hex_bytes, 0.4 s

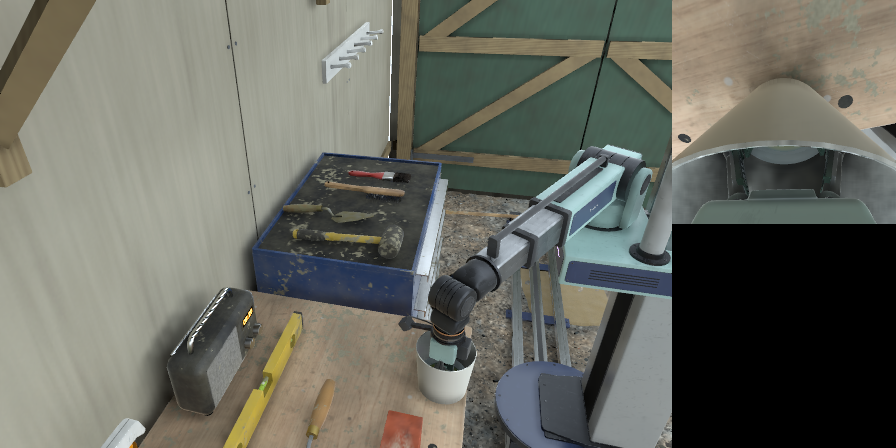R 205 877 757, 0 100 0, 48 0 88, 66. Camera 898, -2 53 85, 100 3 0

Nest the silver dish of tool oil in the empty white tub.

8008008008008008004CD
